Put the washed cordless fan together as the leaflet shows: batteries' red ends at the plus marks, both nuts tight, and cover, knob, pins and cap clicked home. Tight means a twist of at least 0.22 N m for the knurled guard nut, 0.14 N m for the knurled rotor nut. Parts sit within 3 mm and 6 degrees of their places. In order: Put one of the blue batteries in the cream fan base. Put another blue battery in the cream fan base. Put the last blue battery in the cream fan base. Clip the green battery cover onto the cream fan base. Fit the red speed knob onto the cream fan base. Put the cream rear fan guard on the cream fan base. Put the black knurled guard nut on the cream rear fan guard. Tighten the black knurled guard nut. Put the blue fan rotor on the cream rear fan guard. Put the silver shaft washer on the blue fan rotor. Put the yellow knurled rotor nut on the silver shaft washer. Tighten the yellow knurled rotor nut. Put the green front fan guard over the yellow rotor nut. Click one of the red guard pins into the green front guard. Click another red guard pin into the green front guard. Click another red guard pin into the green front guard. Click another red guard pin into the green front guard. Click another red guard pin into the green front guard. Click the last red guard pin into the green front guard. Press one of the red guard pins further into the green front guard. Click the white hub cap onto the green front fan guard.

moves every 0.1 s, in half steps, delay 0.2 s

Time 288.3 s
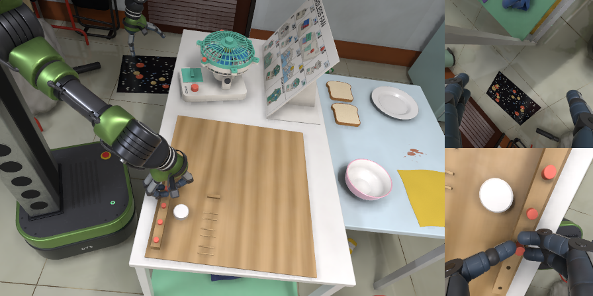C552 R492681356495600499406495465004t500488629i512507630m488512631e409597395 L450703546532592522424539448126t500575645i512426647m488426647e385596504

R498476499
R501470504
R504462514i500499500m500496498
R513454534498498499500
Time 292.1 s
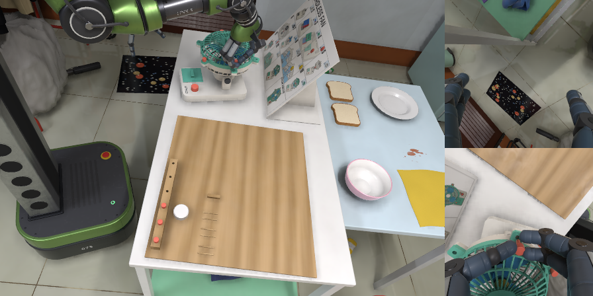C552 R535644448491599494418489443005t500489629i512511633m488511631e445590408 L450703546532592522424539448126t500575645i512426647m488426647e385596504

hold
R498504499501500503500
R498510499
R498514499
R498516499502500501500
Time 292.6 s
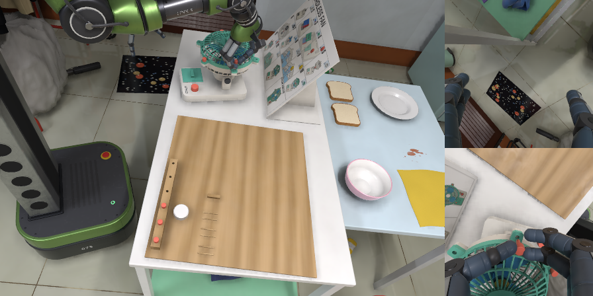C552 R535645448491599494418489443007t500489629i512515635m488511631e446590408 L450703546532592522424539448126t500575645i512426647m488426647e385596504

R498516499
R498516499
R498516499
R498516499
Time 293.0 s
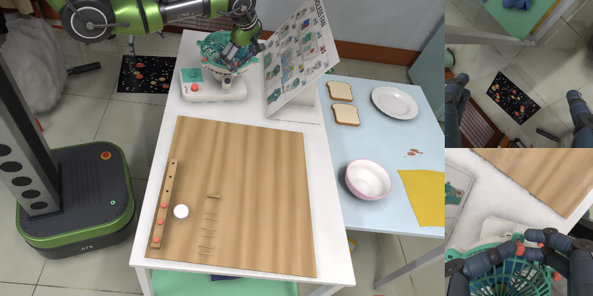C552 R535647448490599495418489443007t500489629i512515635m488511631e446590408 L450703546532592522424539448126t500575645i512426647m488426647e385596504

R498514499
hold
Ri500505502m500494497
hold
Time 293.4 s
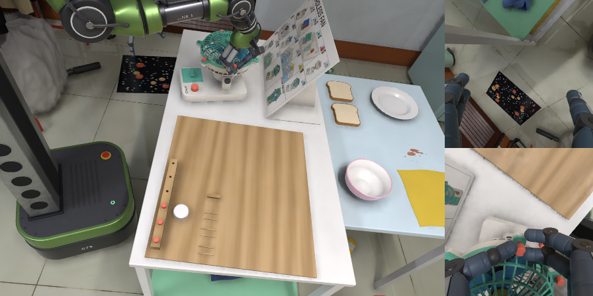C552 R535650448490599495418489443007t500490629i512515635m488512630e446589408 L450703546532592522424539448126t500575645i512426647m488426647e385596504

Ri500504502
Ri500502502
Rt500502500i500500501m500497499
Rt500499500i500499499m500499500
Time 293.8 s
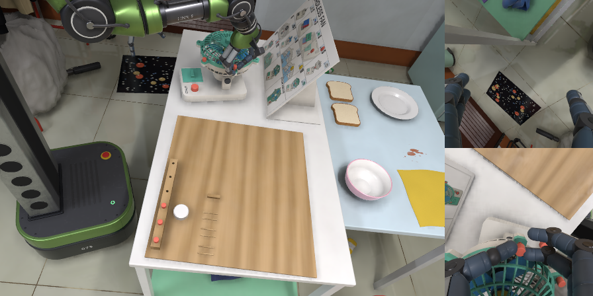C552 R535650448490599495418489443009t500490629i512520638m488512630e446589408 L450703546532592522424539448126t500575645i512426647m488426647e385596504

Rt500498500i500500498m500501500
Rt500497500i500502499m500503500
Rt500496500i500505499m500504500
Rt500492500i500507498m500508500
Rt500485500i500510496m500514500
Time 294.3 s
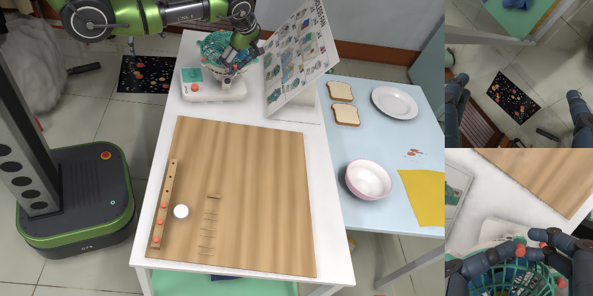C552 R535650448490599495418489443013t500487629i512521637m488514630e446589408 L450703546532592522424539448126t500575645i512426647m488426647e385596504

Ri500506495m500510500
Ri500502496
Ri500499498m500502500
R498496499
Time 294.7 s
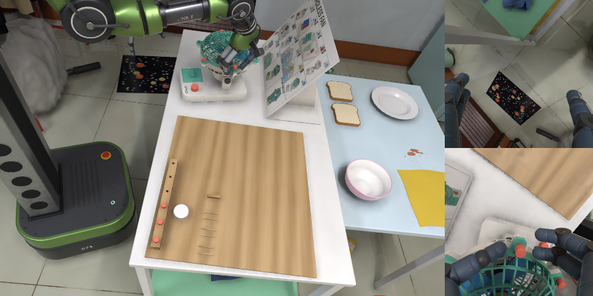C552 R535650448490599495418489443037t500473629i512529632m488526631e446589408 L450703546532592522424539448126t500575645i512426647m488426647e385596504

R498494499t500500501
R498486499
R499474497
R503468499
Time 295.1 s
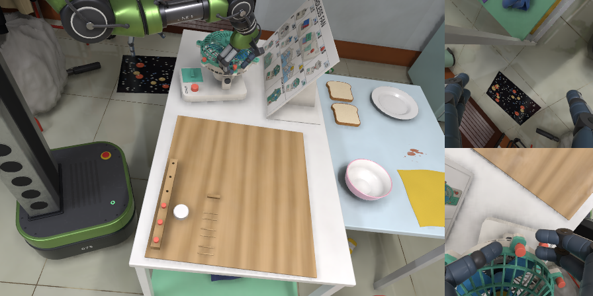C552 R535649448490599495418489443038t500472630i512528631m488527631e446590408 L450703546532592522424538448126t500575645i512426647m488426647e385596504

R509472503501500496500
R520482509505500491500
R528492512509498486500
R530500512509500486500
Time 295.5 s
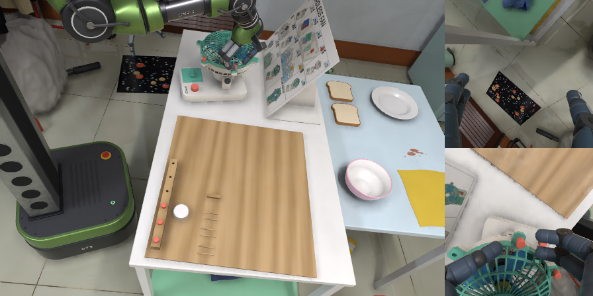C552 R536645449492600496418491443038t500472630i512528631m488527631e446589408 L450703546532592522424539448126t500575645i512426647m488426647e385596504

R525504509507500487500
R515508505
R506512502
R498514499
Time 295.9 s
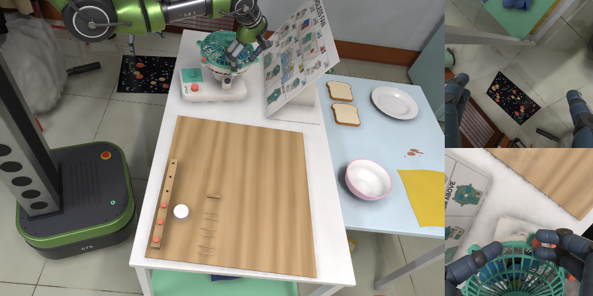C552 R541646451499600500418499443038t500472630i512528631m488527631e447589408 L450703546532592522424539448126t500575645i512426647m488426647e385596504

R495516496
R493518495
R493522495
R495522496m500503503
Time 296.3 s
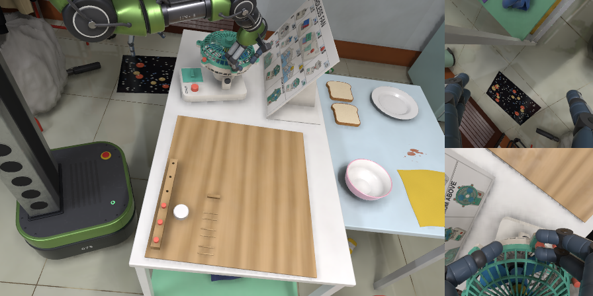C552 R541647451500600500418500443037t500472630i512528631m488525628e447589408 L450703546532592522424539448126t500575645i512426647m488426647e385596504

R495522496
Rm500506506
Rm500507507
R495514496501500498500m500508507
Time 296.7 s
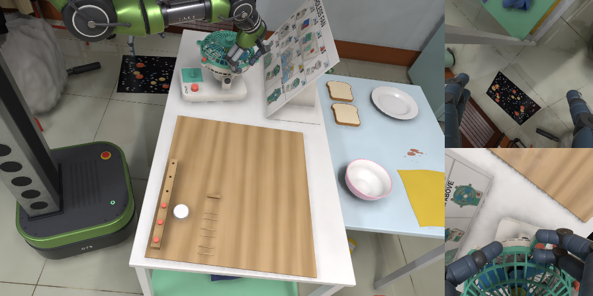C552 R541649451499600500418499443036t500472630i512528631m488523627e447589408 L450703546532592522424539448126t500575645i512426647m488426647e385596504

hold
Rm500508506
Rm500509507
R495510496t500505500i500495500m500501505
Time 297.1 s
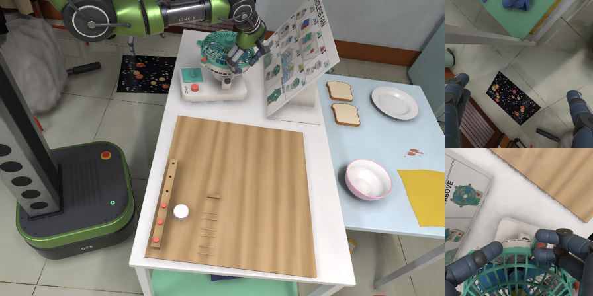C552 R541649451500600501418500443037t500472630i512528631m488524628e447589408 L450703546532592522424539448126t500575645i512426647m488426647e385596504

R495496496m500498503
R496480494t500506500i500494500m500497502
R496464486t500501499i500499499m500501501
R498452474501504498500t500505498i500496499m500497499
R497454448501508498500t500509495i500494497m500494497
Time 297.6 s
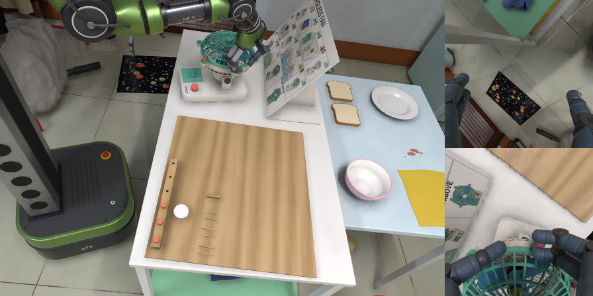C552 R541648450500600500418500443028t500478630i512522631m488522631e446589407 L450703546532592522424539448126t500575645i512426647m488426647e385597504

R494464421501514498500t500501500i500497500m500497500
R486482394501518496500t500501500i500498500m500498500
R480498374502522494500t500496503i500501502m500501502
R472512367503526492500i500501501m500501501
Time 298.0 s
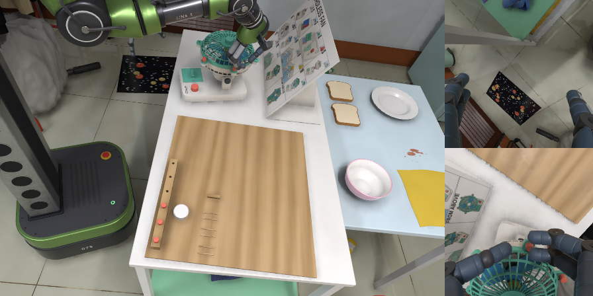C552 R541641441501600501415501447019t500482627i512519630m488519630e442592403 L450703546532592522424539448126t500575645i512426647m488426647e385596504

R467522365502530488500
R459532369503532486500
R453538373502534484500
R448540376502534484500
